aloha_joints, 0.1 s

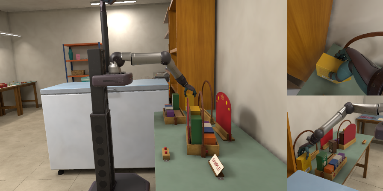R joints -4 91 58 65 -119 33 96, 640 406 165, -4 33 -94, 99 13 0, 49, tips 14 14 124, 21 78 125, 4 79 125, -13 78 121, -27 79 109. Torso joints 893. Base. Camera 386 -1546 523, -9 98 -17, 100 8 -5
[-0.076, 1.580, 1.017, 1.132, -2.077, 0.574, 1.677, 0.51, 0.014, 0.014, 0.124, 0.021, 0.078, 0.125, 0.004, 0.079, 0.125, -0.013, 0.078, 0.121, -0.027, 0.079, 0.109, 0.893, 0.000, 0.000, 0.000]

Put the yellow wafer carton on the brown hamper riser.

[0.022, 1.481, 1.032, 1.231, -1.893, 0.511, 1.434, 0.36, 0.014, 0.021, 0.123, 0.021, 0.074, 0.125, 0.004, 0.077, 0.125, -0.013, 0.077, 0.121, -0.027, 0.079, 0.109, 0.894, 0.000, 0.000, 0.000]
